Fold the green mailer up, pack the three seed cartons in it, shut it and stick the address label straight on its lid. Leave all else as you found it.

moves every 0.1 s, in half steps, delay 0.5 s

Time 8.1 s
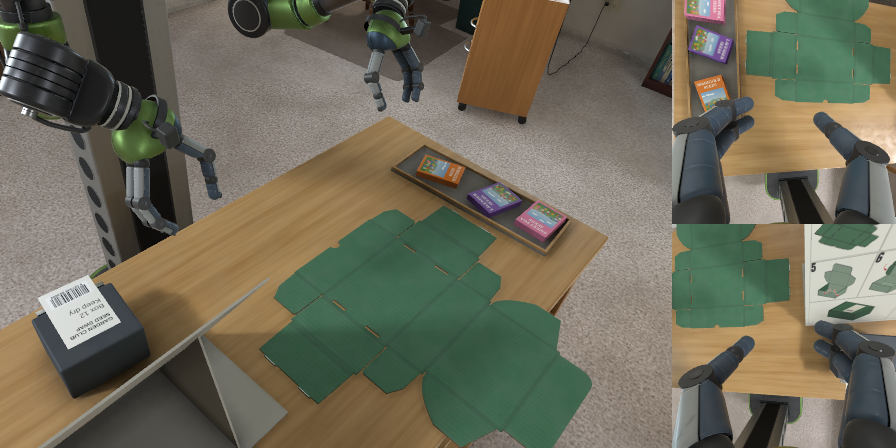C543 R457629390543587478436512424066t500458646i512541646m488541646e386621457 L536629473524587458427488433066t500542646i512459646m488459646e466621542

R499560501e500560500 L499558501e501560499
R499558501e501560499 L499556501e501560499
R499558501e501560499 L499558501e501560499
R499552501e502560496 L499552501e504560499
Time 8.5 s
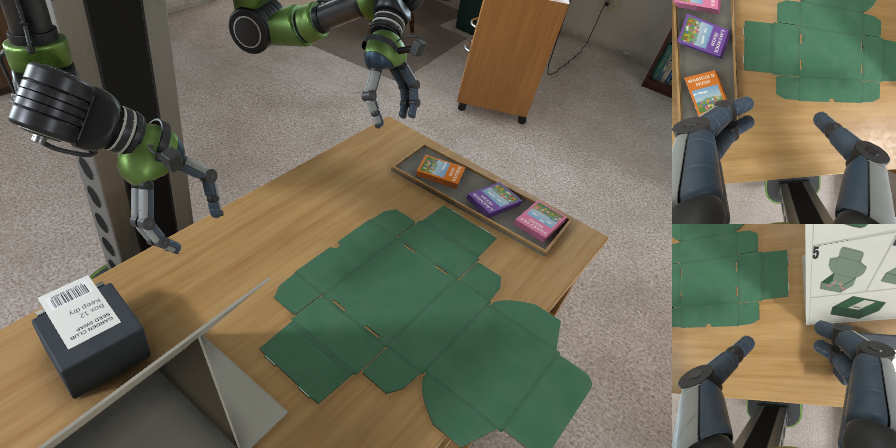C543 R457639390543587478436512424066t500458646i512541646m488541646e386632457 L536639473524587458427488433066t500542646i512459646m488459646e466632542

R499542501e504556493 L499542501e506556497
R499528501e503540494 L499528501e506540497
R499514501
hold
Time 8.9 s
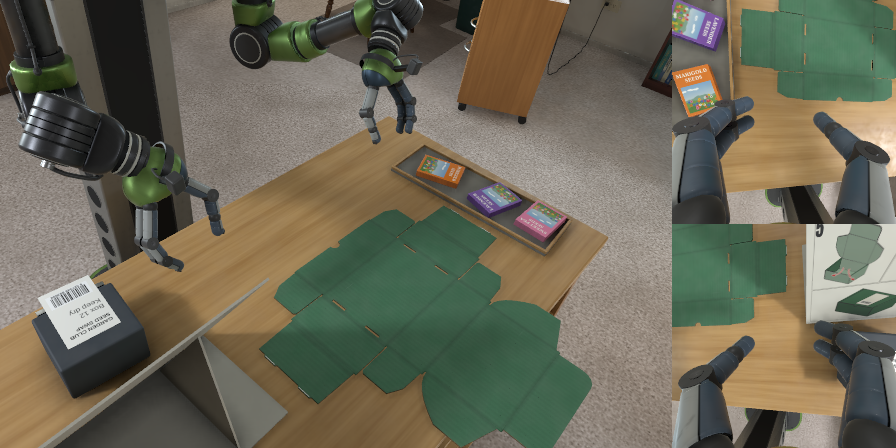C543 R457647390543587478436512424066t500458646i512541646m488541646e386639457 L536647473524587458427488433066t500542646i512459646m488459646e466639542

hold
hold
R503494511t500504500i500496500m500496500
R508482514500502500500t500512500i500488500m500488500
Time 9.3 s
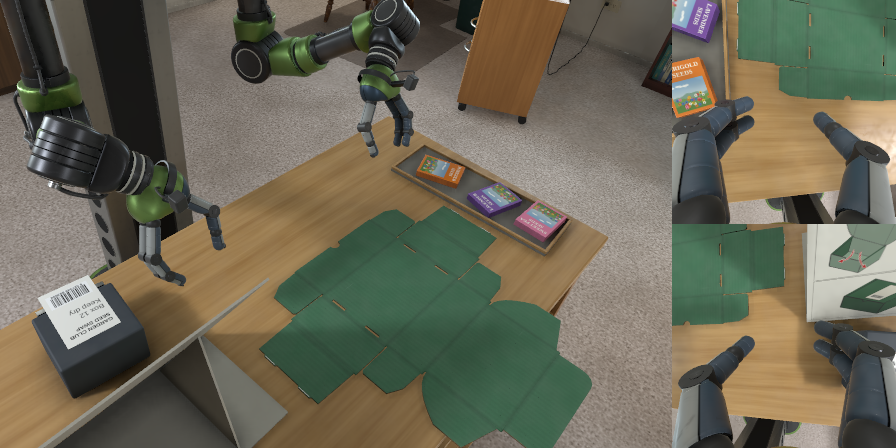C543 R457655390543587478436512424066t500458646i512541646m488541646e386648457 L536655473524587458427488433066t500542646i512459646m488459646e467648542

R520452486498516507500t500512500i500488500m500488500
R533422450498532513500t500511500i500489500m500489500
R549396418497546514500t500508498i500494499m500494499
R559386405500554514500t500503500i500497500m500497500
R571382406501556510500t500508498i500494499m500494499
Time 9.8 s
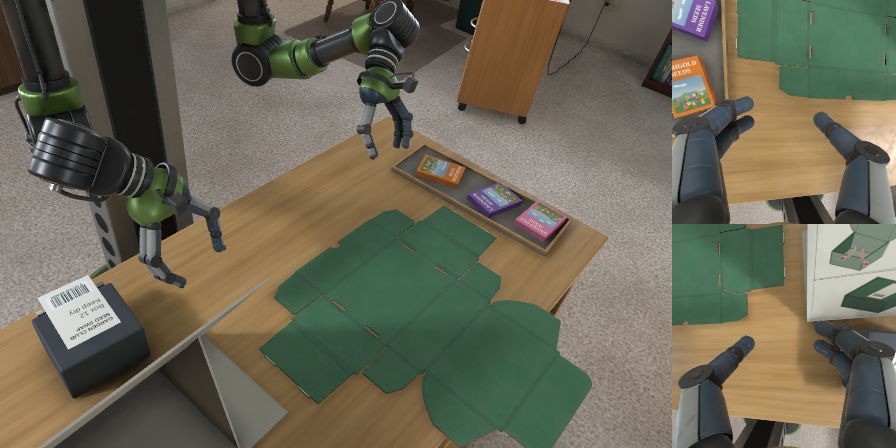C543 R457655390543587478436512424065t500459646i512540646m488540646e386648457 L536655473524587458427488433066t500542646i512459646m488459646e467648542

R578382407503556509500t500516495i500488497m500488497
R585382412503558509500t500503500i500498500m500498500
R589382416504562510500t500494502i500503501m500503501
R583390422507568513500
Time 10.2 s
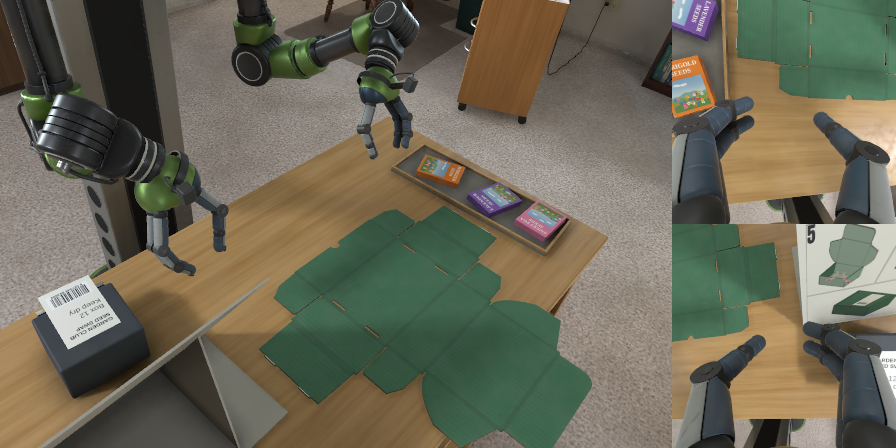C543 R461646385536589472427508432039t500472645i512528646m488528646e391647449 L536655473524587458427488433066t500542646i512459646m488459646e466648542

R573400428508574517500
R547426436509578521500
R521452444509578524500
R497480450511578529500
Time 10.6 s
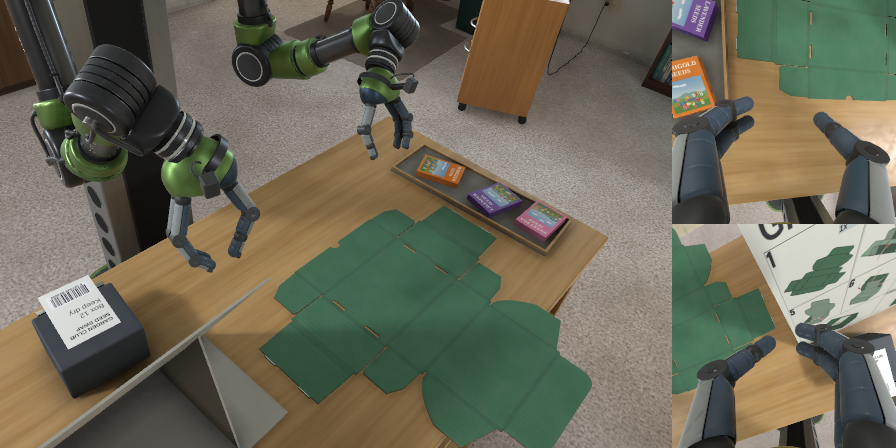C543 R473627368519592465409503460022t500482643i512521645m488521645e412635428 L536655473524587458427488433066t500542646i512459646m488459646e466648542

R482498451512576533500
R477508447514574539500
R479510443516572540500
R485504443517570544500
